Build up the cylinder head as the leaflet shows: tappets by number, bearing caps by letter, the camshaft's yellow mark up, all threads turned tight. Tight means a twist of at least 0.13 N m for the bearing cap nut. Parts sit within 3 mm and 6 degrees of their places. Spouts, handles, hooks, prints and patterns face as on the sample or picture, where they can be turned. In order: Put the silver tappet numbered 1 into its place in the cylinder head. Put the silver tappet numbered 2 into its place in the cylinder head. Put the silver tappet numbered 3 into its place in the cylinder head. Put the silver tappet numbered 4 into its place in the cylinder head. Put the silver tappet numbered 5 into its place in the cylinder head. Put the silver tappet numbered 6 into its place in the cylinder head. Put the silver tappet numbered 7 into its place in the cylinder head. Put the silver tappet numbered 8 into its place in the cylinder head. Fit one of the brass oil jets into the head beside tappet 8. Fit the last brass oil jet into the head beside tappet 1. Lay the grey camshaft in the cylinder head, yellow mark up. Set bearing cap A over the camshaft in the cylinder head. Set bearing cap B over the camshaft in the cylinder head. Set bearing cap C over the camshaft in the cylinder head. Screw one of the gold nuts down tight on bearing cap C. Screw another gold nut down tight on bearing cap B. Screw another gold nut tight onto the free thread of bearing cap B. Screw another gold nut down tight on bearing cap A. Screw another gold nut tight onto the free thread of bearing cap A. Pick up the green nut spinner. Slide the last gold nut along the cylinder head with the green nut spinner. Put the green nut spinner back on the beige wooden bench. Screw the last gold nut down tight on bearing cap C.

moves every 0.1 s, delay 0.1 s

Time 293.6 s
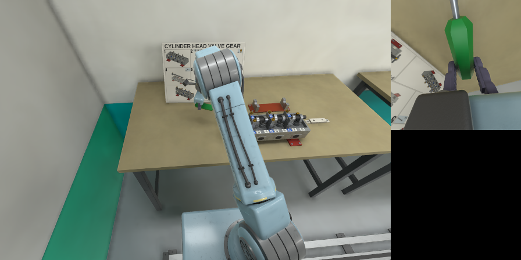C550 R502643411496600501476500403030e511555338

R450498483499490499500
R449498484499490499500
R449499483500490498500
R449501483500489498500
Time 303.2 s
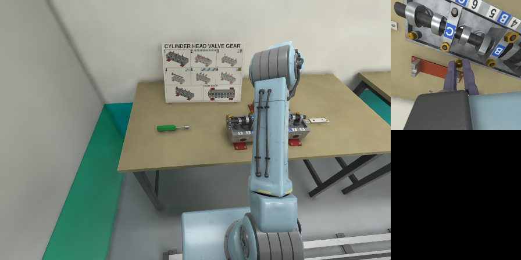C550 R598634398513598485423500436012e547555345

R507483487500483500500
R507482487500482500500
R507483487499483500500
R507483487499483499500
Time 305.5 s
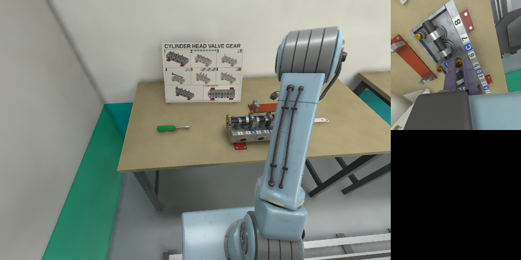C550 R606632384520598497482500402012e553540330

R500506500
R500506500
R500505500
R500500500
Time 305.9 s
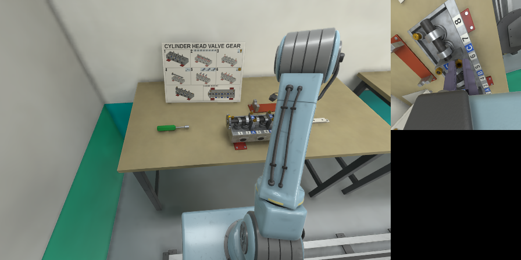C550 R606634384521598497483501402012e554541331

hold
hold
hold
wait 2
R500500500500500500510
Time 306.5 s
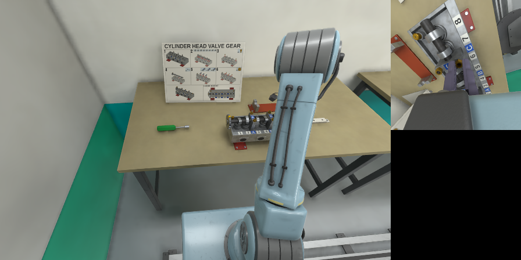C550 R606634384521598497483501402012e553541331

R500500500500500501509
R500500500501500506500
R499500501502500511500
R500501501502500513500
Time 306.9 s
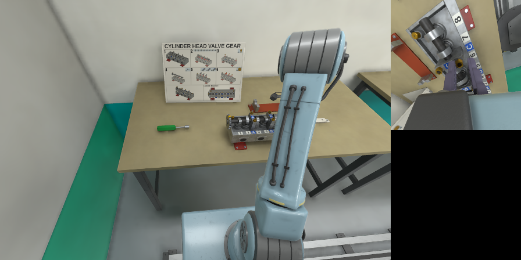C550 R606634384515599498483500402021e555541330

R499501501502500513500
R499500500502500508500
R500500500
hold
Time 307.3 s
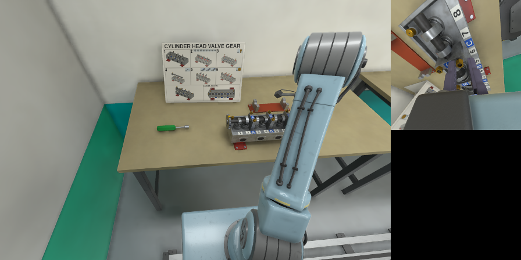C550 R606634384500600500482500402021e563541329

hold
hold
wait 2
R500501499
hold
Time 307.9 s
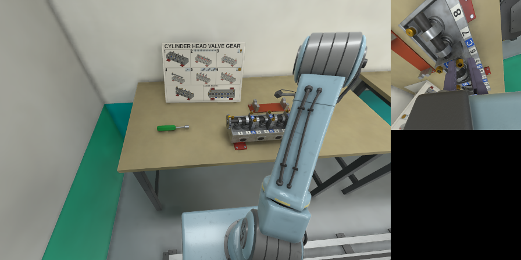C550 R606635384500600500483500402021e563541329

hold
hold
R504500499500494500500
R508500497500489500500
R508500497500488500500
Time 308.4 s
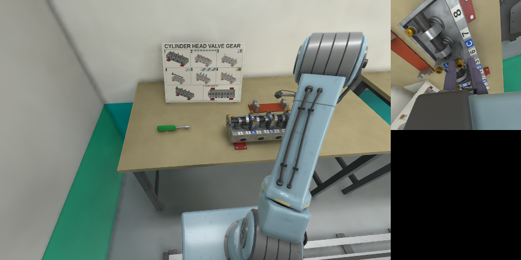C550 R607635384500600500486500401021e564541329

R506500495499488500500
R503500493499488500500
R500500491500487500500
R499500491500487501500
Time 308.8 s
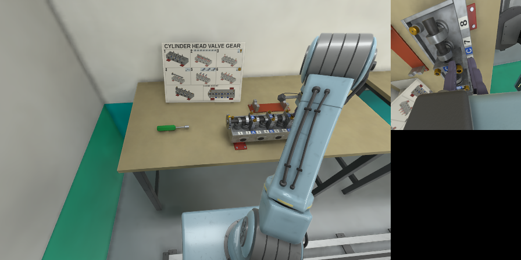C550 R609635383500600500505500400021e567541327

R499500492499488501500
R499499494499488500500
R498500496500487500500
R494500498500487500500
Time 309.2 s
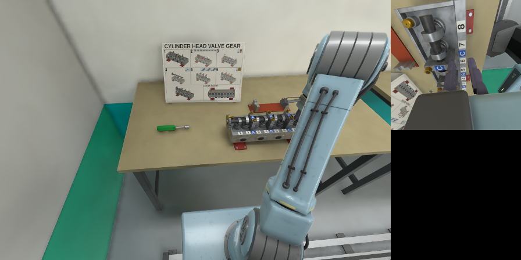C550 R610635380500600500523500403021e568539325

R491500498500488500500
R489500497500487500500
R490500497500487500500
R493500499500488501500
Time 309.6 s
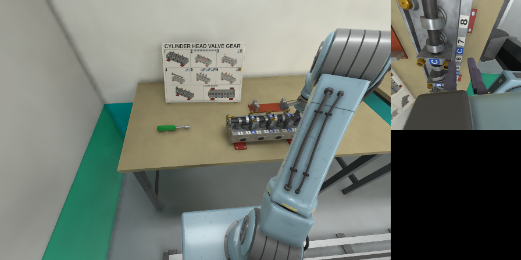C550 R607635378500600500542500409021e568537323

R496500501500488501500
R497500503500487500500
R496500506500487500500
R496500507500488500500
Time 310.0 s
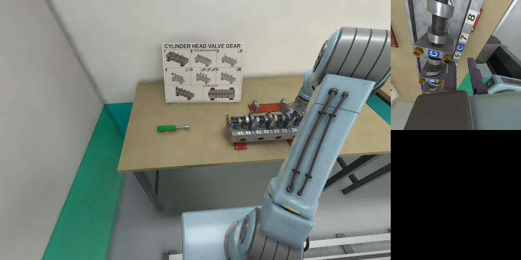C550 R604635378500600500558500419021e569537322

R497501505500488500500
R498501505500488500500
R500500505500488500500
R504500507501488500500
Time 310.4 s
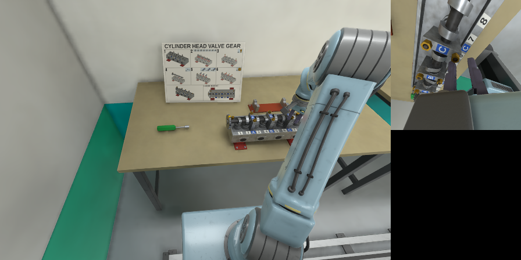C550 R603635381500600500573500431021e570538322

R507500508501488500500
R508500509500488500500
R506500509500488499500
R506500506500488499500
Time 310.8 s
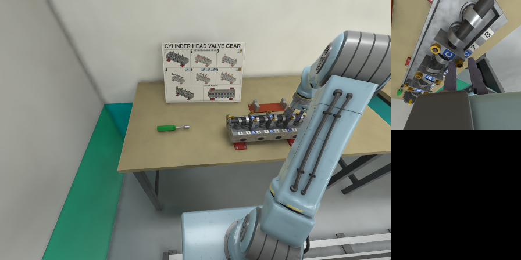C550 R605635384499600500584501446021e572539324

R505500502500487500500
R506500499500488500500
R508500497500488500500
R510500496500488500500
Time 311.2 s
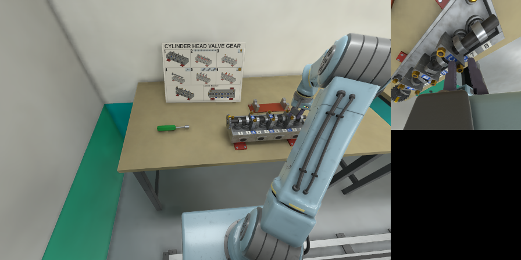C550 R606635386500600500593500463021e575541324

R509500496500488500500
R505500497500488499500
R503500496499488499500
R500500493499487500500
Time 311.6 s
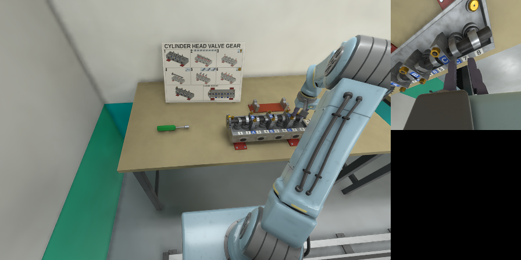C550 R610635385500600500598500481021e578541323

R498500491500487500500
R498500489500488501500
R498500491500488501500
R498501493500488500500
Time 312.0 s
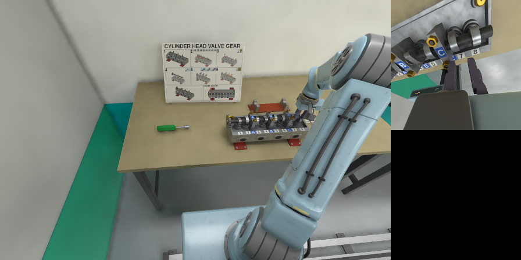C550 R610635382500600500600500500021e579540320

R497500496500488500500
R494500498500487500500
R493500499500487500500
R492500500500488500500
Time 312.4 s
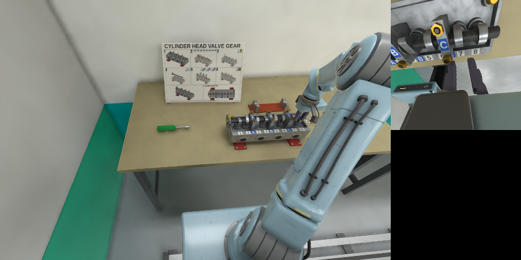C550 R609635379500600500598500519021e580538318

R493500499500488500500
R493500500500488500500
R495500502500488500500
R497500506500488501500
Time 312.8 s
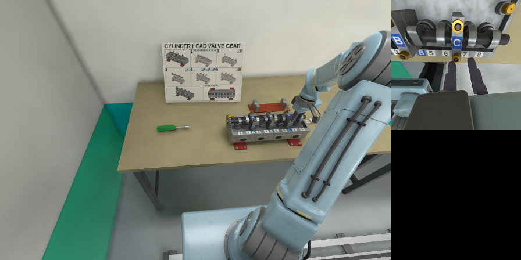C550 R606635379501600500593499537021e580538317

R496500509500488501500
R495500511500488500500
R494500509500488500500
R496500507500487500500
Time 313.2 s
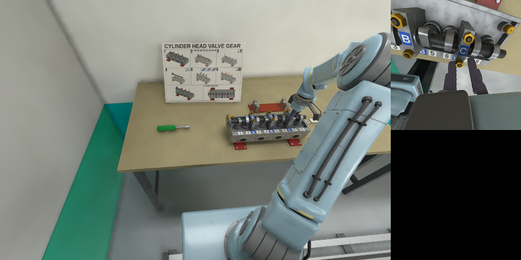C550 R604635382500600500584500554021e581539318

R499500505500488500500
R503500504500488500500
R505500505500488500500
R505500504500493500500
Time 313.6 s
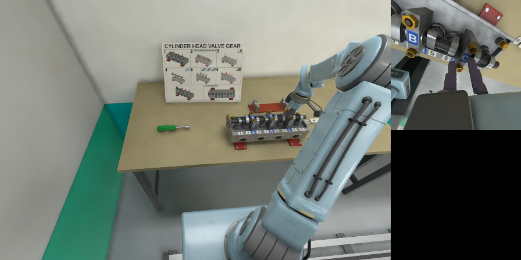C550 R603635385500600500572501569021e582540319

hold
hold
hold
R503500502
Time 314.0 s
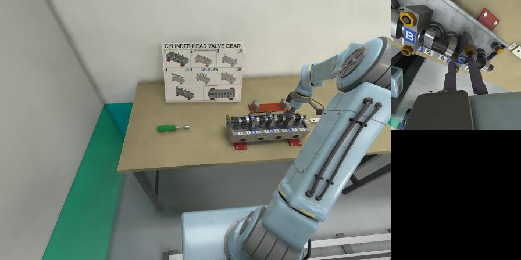C550 R604635386500600500568501574021e583541320

R506500504
R506500504
R506500501
R507500496
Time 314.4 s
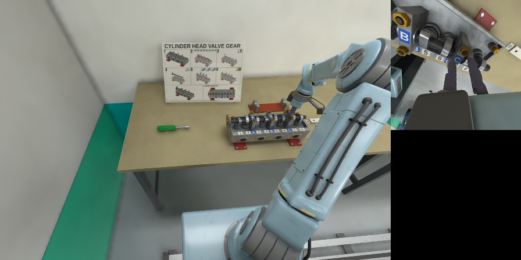C550 R606635387500600500568501573021e584542320

R508500492
R509500490
R507500490500500500500
R504500491
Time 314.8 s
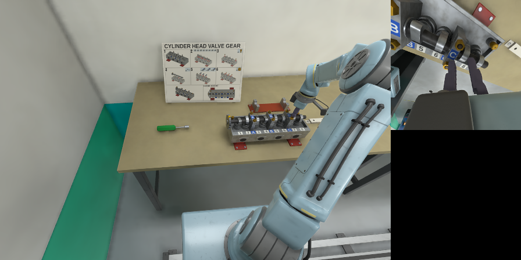C550 R609635385500600500568500573021e585542319

R500500493
R496500493
R494500493
R493500493
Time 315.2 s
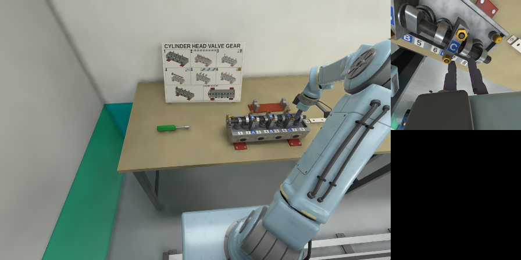C550 R610635382500600500568500573021e585541317

R493500495
R493500497
R493500500
R492501503
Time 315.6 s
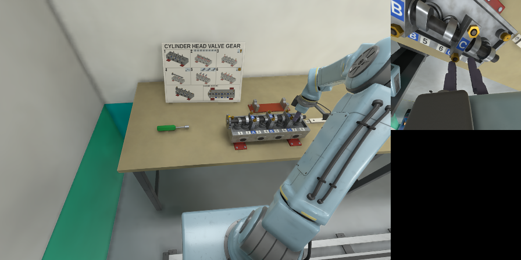C550 R608635380500600500568500573021e584539316

R491501506
R493501505
R498501502
hold
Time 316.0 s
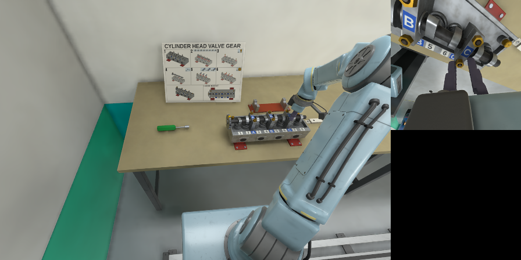C550 R605635381500600500568500574021e583539317

hold
R500500500500500500486
hold
hold
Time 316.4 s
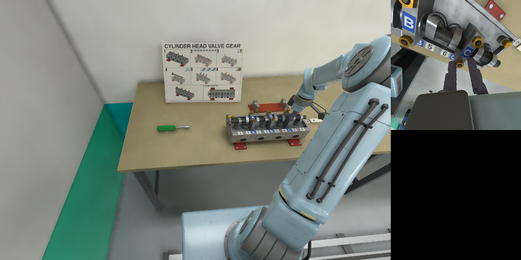C550 R605636381500600500568500574019e583539317

hold
hold
hold
R500500500500503500500
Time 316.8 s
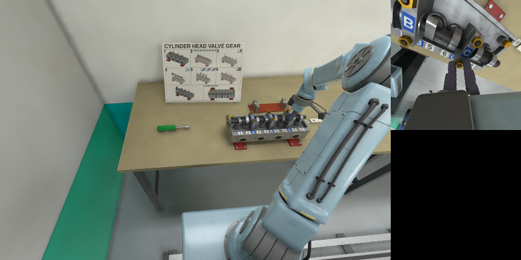C550 R605636381500600500568500574013e583539317

R499500500500517500500
R499500501500532500500
R499500501500539500500
R499500501500541500500
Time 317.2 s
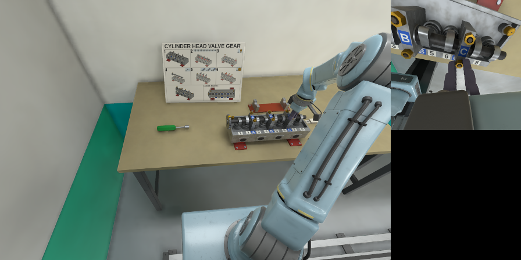C550 R604636382500600500588500548012e581539318

R499500502500542500500
R499500502499541500500e491500506
R500500501499541500500
R500499501500541500500
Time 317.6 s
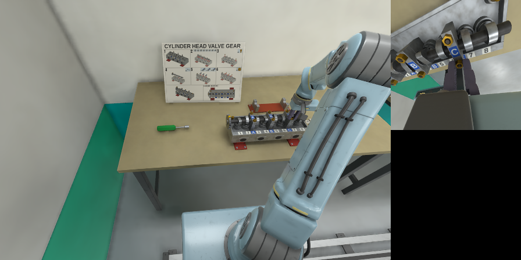C550 R604636383500600500599500487012e576539321

R500499501500541500500
R500499501500540500500
R501499501500540500500
R501499501500541500500
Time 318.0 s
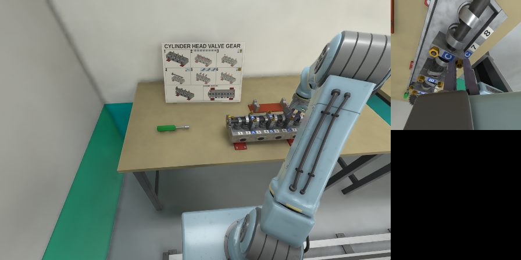C550 R605636384500600500573500432012e571539324

R501499500500541500500
R501499500500541500500
R501499500500541500500
R501499499500541501500
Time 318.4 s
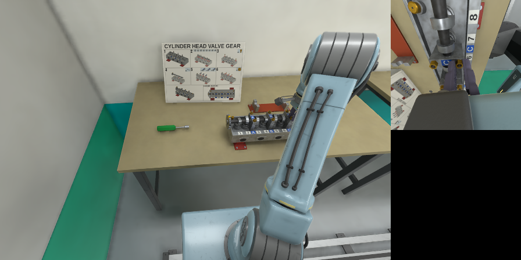C550 R606636384500600500519500402012e566540327

R501499499500541501500
R501499499500541500500
R500499499500540500500
R500499498500540500500
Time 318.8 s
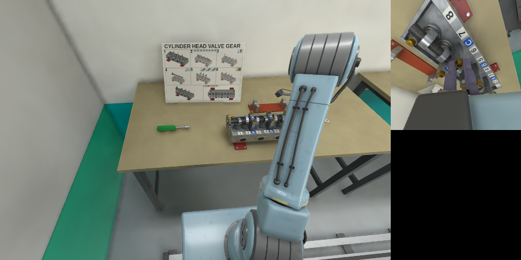C550 R607636384500600500458500409012e561542330

R500499498500540500500
R500499498500541501500
R500499498500541501500
R499499498500540500500
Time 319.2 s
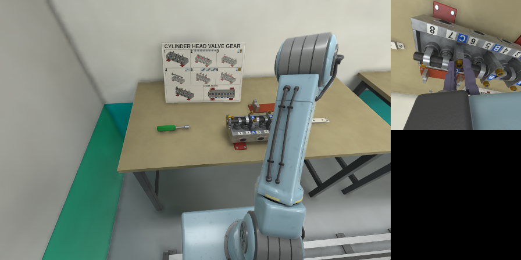C550 R607636383500600500413500451012e556544334

R499499498500541500500
R498499498500540500500
R498499498500541500500e488506506
R500500500500492500500e503498498
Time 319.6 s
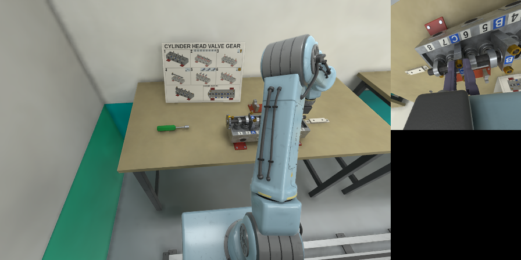C550 R607636382500600500401500510012e550547338

hold
hold
hold
hold
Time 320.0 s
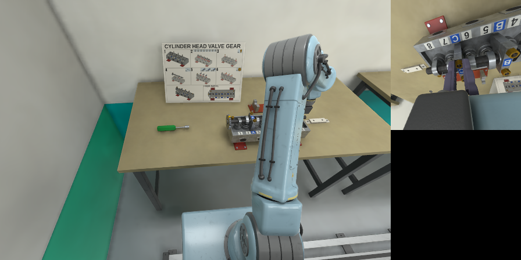C550 R608636382500600500400500496012e551546337

R500500500500507500500
R500500500500513500500
R500500500500510500500
R500500500500505500500
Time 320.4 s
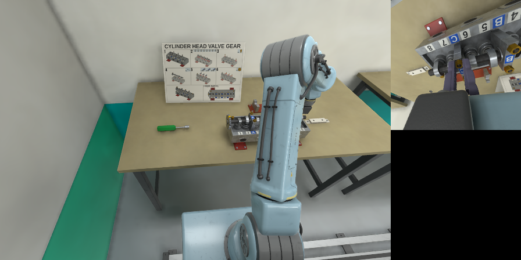C550 R607636382500600500400500506012e550547338

hold
hold
R500500500500501500510
R500500500500501500507
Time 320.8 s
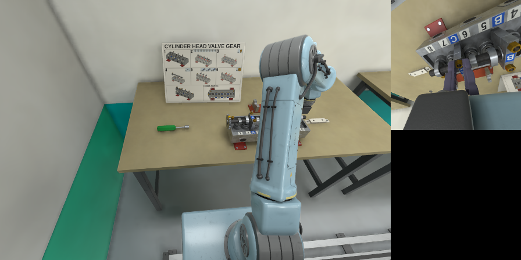C550 R607636382500600500400500508012e550547338

hold
hold
R500497500
R502492499
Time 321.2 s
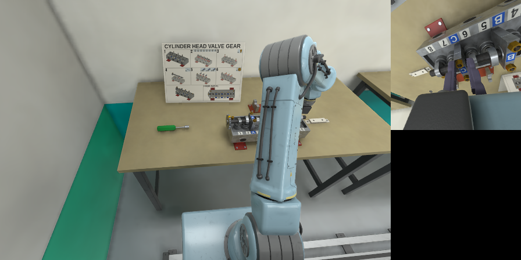C550 R608636382500600500400500509019e550547338

R504485493
R506479482
R507474473
R507470468
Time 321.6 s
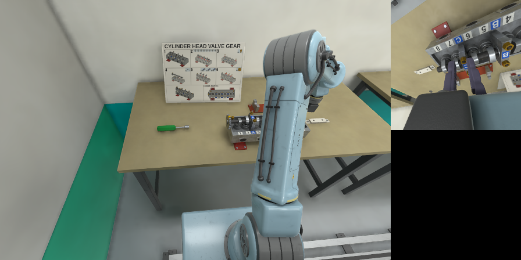C550 R610629377500600500400500509019e550544334

R508469467
R508470467
R507474471
R506481478
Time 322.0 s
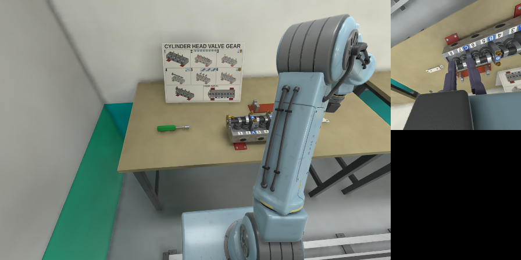C550 R613615363500600500400500509019e550534322

R504489486
hold
hold
hold
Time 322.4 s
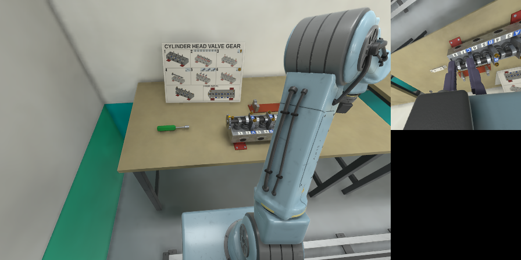C550 R615611358500600500400500509019e551530317

hold
hold
hold
hold
